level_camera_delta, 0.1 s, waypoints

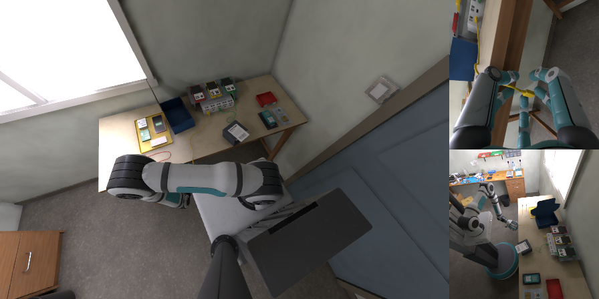R -190 899 337, 10 47 88, -50 79 -37, 40, tips 0 -28 146, 27 -9 147, 17 23 147, -17 22 146, -26 -9 146. Base. Camera 1692, 0 89 46, 100 0 0

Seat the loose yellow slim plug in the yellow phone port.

R499499500502501495501t500500500i500500500m500500500r500500500l500500500 B500501500
